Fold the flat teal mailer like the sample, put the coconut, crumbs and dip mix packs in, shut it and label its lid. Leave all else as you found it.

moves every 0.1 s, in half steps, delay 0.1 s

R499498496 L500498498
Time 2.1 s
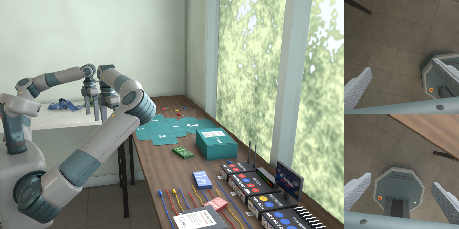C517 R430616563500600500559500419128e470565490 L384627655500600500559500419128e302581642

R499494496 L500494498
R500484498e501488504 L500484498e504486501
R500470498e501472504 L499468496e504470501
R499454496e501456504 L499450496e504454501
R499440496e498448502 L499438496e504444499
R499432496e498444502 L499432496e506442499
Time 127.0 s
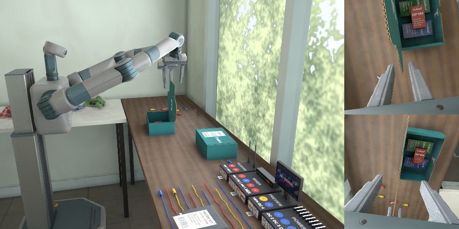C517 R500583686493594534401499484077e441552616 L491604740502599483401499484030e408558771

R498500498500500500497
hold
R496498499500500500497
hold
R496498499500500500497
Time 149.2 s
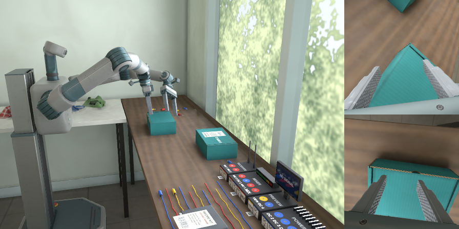C517 R464631688513599502482500598064e433539608 L497635695512574434447448433090e412581778

R544484380479446481500 L492468526509492503500
R554482354474434478500e484496397 L479468572522478511500e475438520
R557480345472430476500e478496386 L463470617535466519500e458412531
R557480345470428474500e474500383 L454470645542458524500e452402530
R555480348470430474500e469508375 L451470655545454527500e454406519
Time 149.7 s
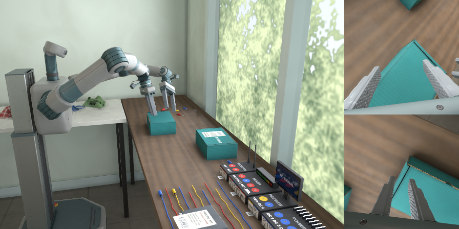C517 R472628667525597496451517586028e431537592 L495630704514580442456453424090e408572781

R555482346470432474500e465520366 L452472657545454527500e459414508
R553484344472434474500e465546350 L452472657547452527460
R548486341474438474500e460576334 L450470658547454527460
R544486339476442473500 L448468658547454527460
R538490340478448473500e435604328 L446466658547454529481
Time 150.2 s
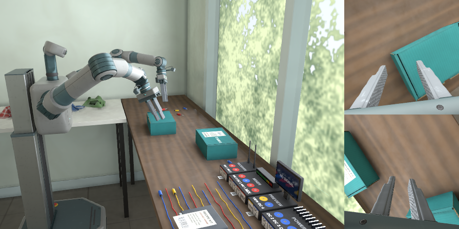C517 R484625635545589494423542548028e423543562 L485624736511596475492475403049e398554785

R532492339480452473500e420610336 L453470631540462524500e496482490
R526496338482458472500 L468480584527476516500e505498493
R522498339484462472500e392630355 L484490539513488508500
R518498339486466474500
R513500338488468474500
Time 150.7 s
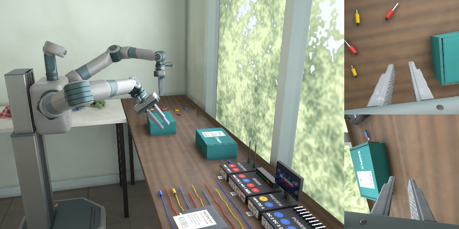C517 R491623602562578501422561514028e405565528 L478620759500600499517499401030e395549785

R511500336490472473500
R505502337492476473500
R501504338494478475500
R499504338494480475500
R499506336494482475500e389604473
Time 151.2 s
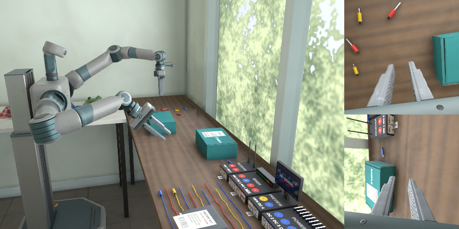C517 R493624569574566511434575495028e378593508 L478619760500600500517500402030e395549784

R497506337494484477500e402592483
R493506339496486476500e414580491
R491508339497488478500e427570497
R487508338499492478500e439560501
R485508336499494480500e454556505
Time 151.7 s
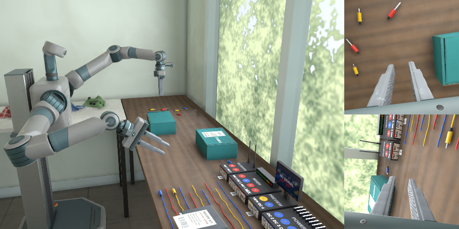C517 R492626535582554519448584486028e357612504 L478619760500600500517500402030e396549784

R481510335501498482500e466544505
R477510336502502484500e481542507
R475512336504504485500e491536507
R476510348504504485500e503530508
R479510364502504488500e511520506
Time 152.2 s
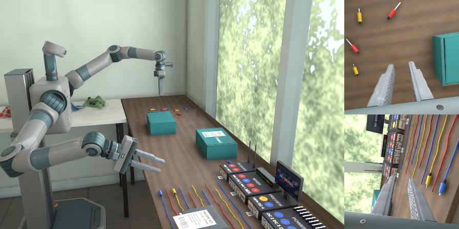C517 R489629501588543521459590486028e349622505 L478619760500600500517500402030e396549784

R484506397500504490500
R489502441
hold
R495498495500502500500
hold
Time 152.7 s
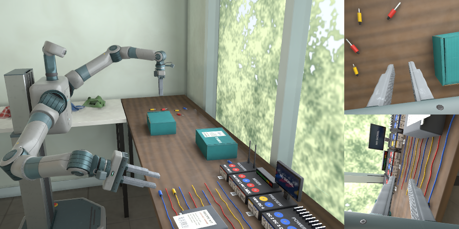C517 R486631482591537520465593488028e351625506 L478619760500600500517500402030e396549784

hold
hold
R498496502
hold
R497494505
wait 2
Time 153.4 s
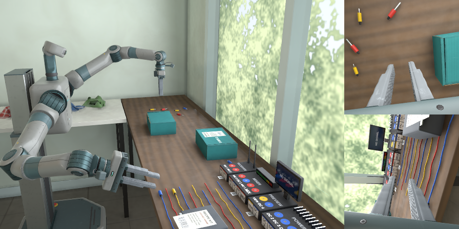C517 R486631481591537520464593489028e351625506 L478619760500600500517500402030e396549784

hold
hold
B500493499
B500481499
B499467500
B499456501
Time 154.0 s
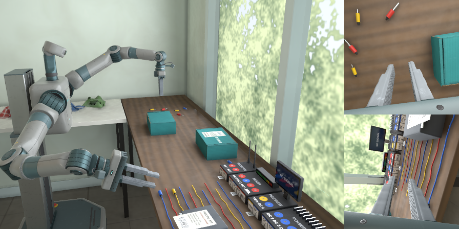C517 R486629479591537519464593488028e351625503 L478620757500600500517500401030e397549781

R499504494 B498447500
B498442500
B498440500
B499443500
B499450500
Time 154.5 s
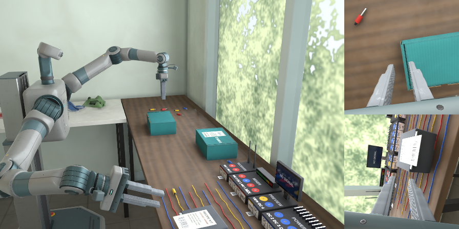C517 R491631450591537519464593489028e356625475 L483619728500600500517500401030e401549753

B499460500
B499471500
B499485500
hold
hold
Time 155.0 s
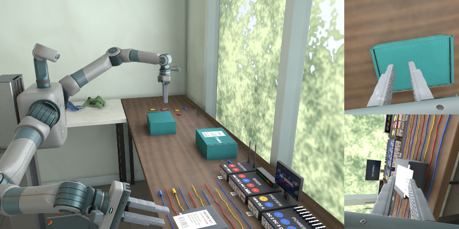C517 R495631431591537520464593489028e359625456 L487619709500600501517501402030e405549735

hold
hold
hold
hold
hold
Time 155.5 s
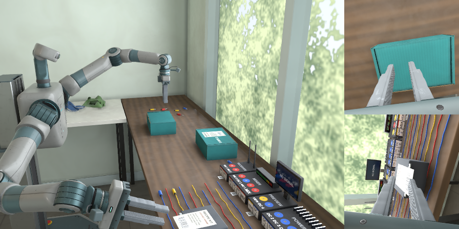C517 R494631432591538519464593489028e359625457 L487619710500600500517500402030e405549734

hold
hold
hold
hold
hold
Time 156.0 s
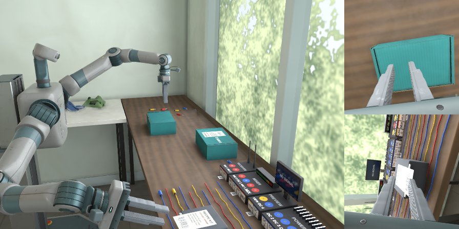C517 R494630432591537519464593489028e359625456 L487619710500600500517500402030e405549734

R499500504
R504518516
R512538526
R523554531
R535554531
R549540527
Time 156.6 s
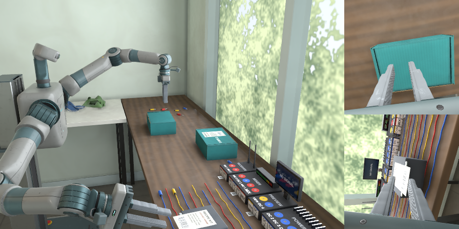C517 R497636435591537520464593489028e359626457 L487619710500600500517500402030e405549734

R554524524e542468496
R541508518e534470497
Re522478497
hold
hold
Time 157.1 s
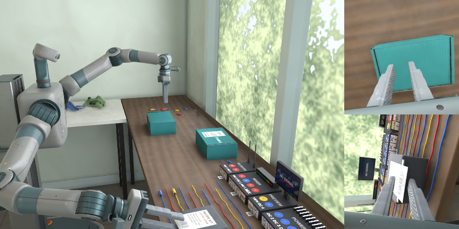C517 R506642439591537520464593489028e365622456 L487620710500600500517500402030e405549734

hold
R498496502500498500472
hold
hold
hold
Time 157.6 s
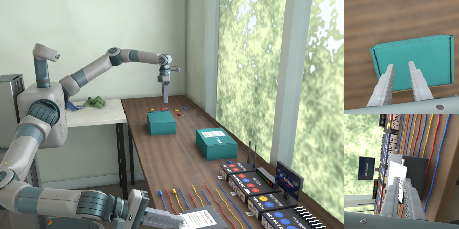C517 R506641439591537520464593489003e365622456 L487619710500600500517500401030e405549734

R496506501
R500478502499500506500
R505446503498500510500
R511412506496500511500
R518396509
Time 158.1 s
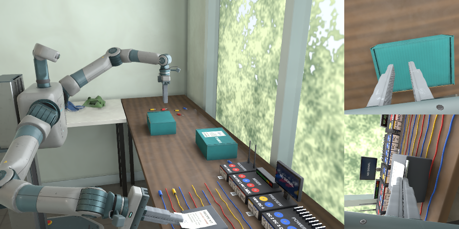C517 R506638439590538520463592488000e366620456 L487620710500600500517500402030e405549734

R518392509497502507500
R518400509497502507500
R513426508
hold
hold
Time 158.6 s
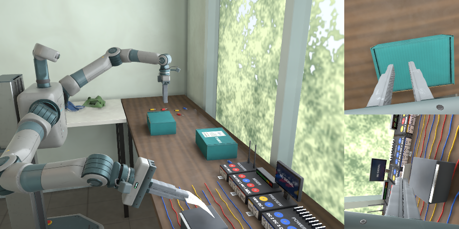C517 R510618440588543519458590487000e372608455 L487619710500600500517500402030e405549734

hold
hold
hold
hold
hold
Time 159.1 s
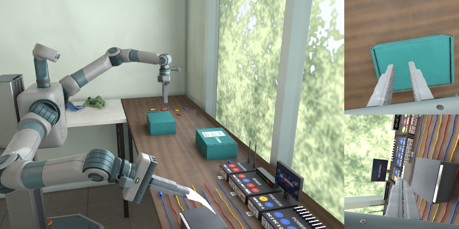C517 R510617440588544519458590487000e372607455 L487619710500600500517500401030e405549734

hold
hold
R505492558e500504500
R513488611500498500500e498504500
R518482657e500498500
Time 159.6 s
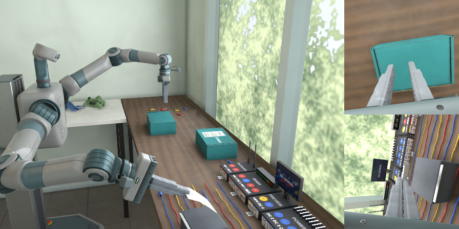C517 R511617442588544518458590487000e372607455 L487619710500600500517500402030e405549734

R521480673e510484500
R519480677e523476503
R519482677
R515484676
R513484676
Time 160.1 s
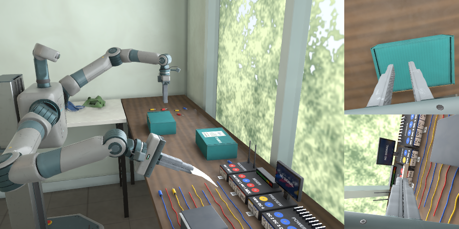C517 R516614475588544518458590486000e374605455 L487620710500600500517500402030e405549734

R507486677502500500500
R505484677
R501486676502502500500
R499486674
R495488675502502498500
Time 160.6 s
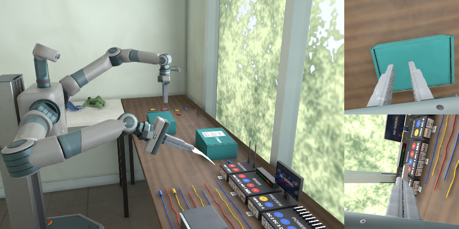C517 R518611511588544518458590486000e385594458 L487619710500600500517500402030e405549734

R493488675502502498500e601424553
R491488675502504498500e609422564
R487486676e615420579
R483490675502504500500e620426593
R476492674502504498500e619432603
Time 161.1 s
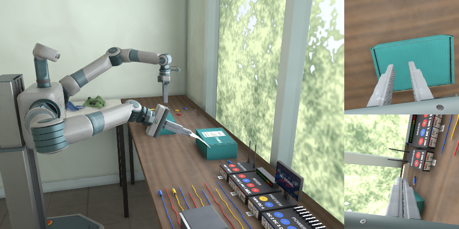C517 R518609546589543516459590488000e405579468 L487619710500600500517500402030e405549734

R472494672502504498500e619436617
R466498671502504498500e615438630
R462498672e611446643
R458500671500504498500e607454655
R451502669500504498500e599460667
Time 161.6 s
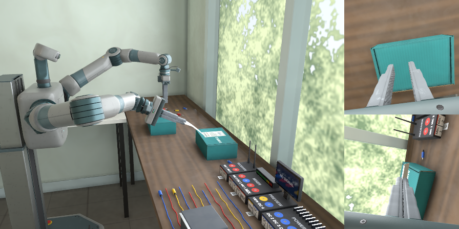C517 R513609581590542514459591490000e429566492 L487620710500600500517500402030e405549734

R445504668501504496500e588464677
R441506665e573464683
R436508664501502496500e558462693
R434508660500504498500e547474697
R432512660500504498500e535484699
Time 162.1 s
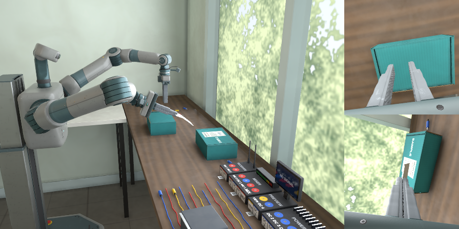C517 R503610616591540512461592491000e446557527 L487619710500600500517500402030e404549734

R431514658502504498500e522498697
R431514658501504496500
R431512658
R434514660
R434516660502502498500e468512683
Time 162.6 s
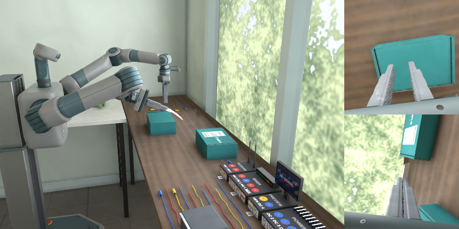C517 R490613649592538509462592493000e451555568 L487620710500600500517500402030e404549734

R438518659501502496500e455514679
R440520661
R444520659
R450520645502498498500
R458516624502498498500
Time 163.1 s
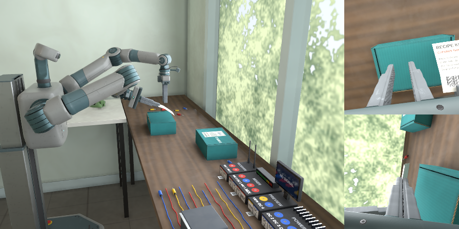C517 R478617682593537507464593494000e443559604 L486620710500600500517500402030e404549734

R472510581
hold
hold
hold
hold
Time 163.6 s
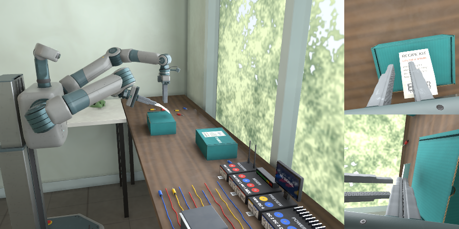C517 R472620699593536508465593494000e436564619 L487620710500600500517500402030e405549734

hold
hold
hold
R499498494
hold
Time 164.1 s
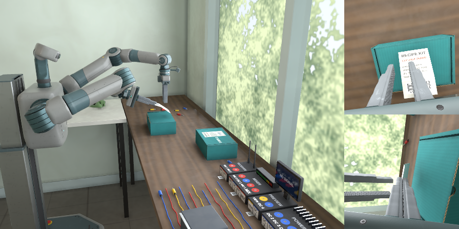C517 R473620699593536508465593494000e436564619 L487620710500600500517500402030e405549734

R499498494
R499498496
hold
hold
R499518496500500498500
R499536496501502496500 L499502494
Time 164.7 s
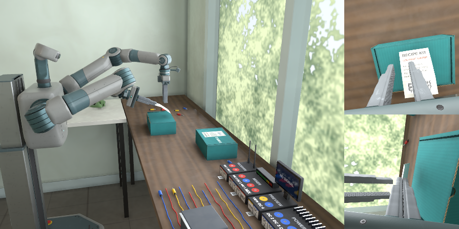C517 R473620699593536508465593494000e436564619 L487620710500600500517500402030e405549734

R497548496 L503530477
R493550497501500496500 L506562459
R489546496501500496500 L506590450
R485544494501500496500 L505602455e531544491
R483544493501500496500 L501592469e525540494
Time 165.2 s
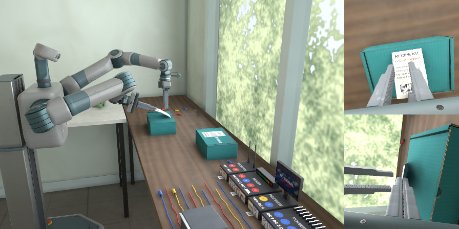C517 R472629698594533508467594495000e436570621 L488630705500600500517500401030e407552733

R481540495499500496510 L500574484e518536499
R485530496499500496500 L499544494e512524500
hold
hold
R497498496 L498506498
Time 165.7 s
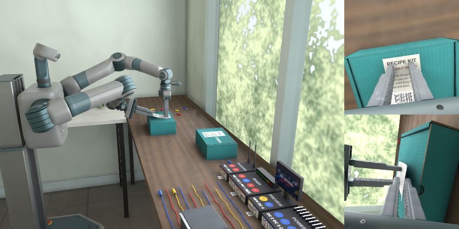C517 R469636698595530508470595495010e436575624 L488641702500600500517500402030e410557733

R487494492
R472488486 L495504497
R461484482 L481492495
R460480476 L462480492
R472464450 L448484490
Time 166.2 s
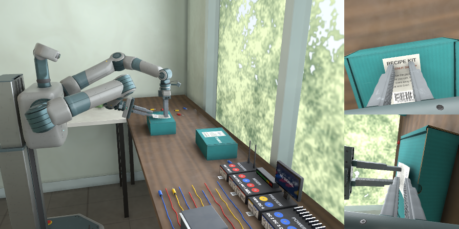C517 R465635696595530508470595495010e435574624 L487641702500600500517500402030e410556734

R486448421e516438449 L446492490
R502434398e517412429 L460510490
R513428389e508390420 L476516492
R521426387e503386413 L470500492
R522430393500502500540e495390414 L456480491
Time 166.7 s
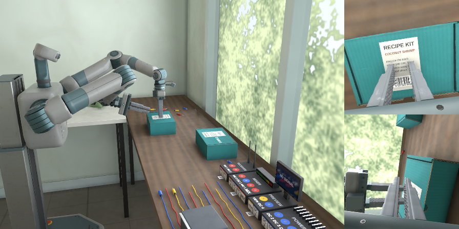C517 R464624680595530509470595495010e438561615 L479641700500600500517500401030e405554738

R514450421500502500540e492422436 L444482489
R505472455500502500540 L444494489
R499488482500502500521 L460512492e489514522
L479516495e499526520
L491494497e502516510
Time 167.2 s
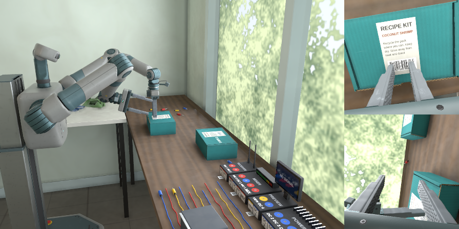C517 R466616668595530508470595495070e436546603 L470640699500600500517500402030e400551742

R500498498 L494462501500500500540
R497498496500500500500 L483432523
L467420550
L456418572
L454418580e434480545
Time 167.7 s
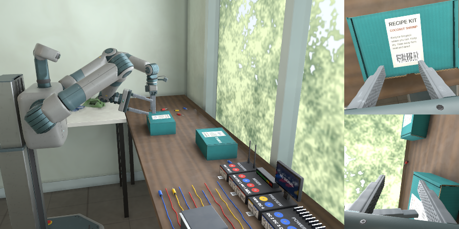C517 R466616668595530508470595495070e436546603 L467631704501600500517500402070e395551746

L452418582e433478541
L455420576e438480534
L466442554
hold
hold
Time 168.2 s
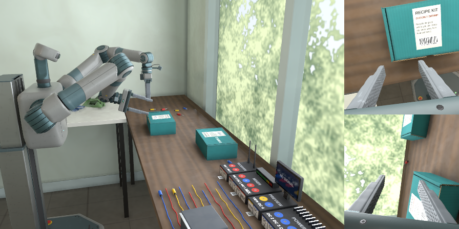C517 R466616668595530508470595495070e436546603 L458617719501600500517500401070e381546755

L498496500
hold
hold
hold
R498498498
